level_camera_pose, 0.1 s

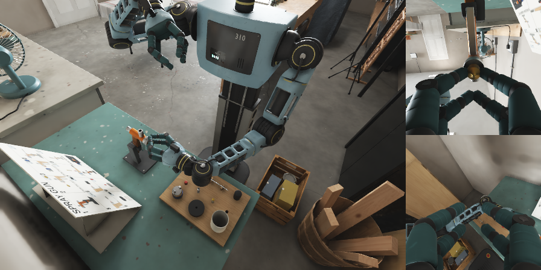R -69 258 498, 41 52 -75, -89 40 -20, 22, tips 19 -19 131, 19 19 131, -19 19 131, -19 -19 131. L -160 540 436, -82 0 58, -57 -8 -81, 13, tips 19 15 130, 19 -14 131, -19 -5 127, -19 6 127. Base. Camera 1559, 3 75 66, 100 -4 0
R483565374541552425411540480022t500500500i500500500m500500500r500500500 L460635359418500558443492419013t500500500i500500500m500500500r500500500 B500500500

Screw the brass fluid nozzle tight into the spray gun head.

L461636361418500558455437436000t500483493i500526486m500516491r500484491
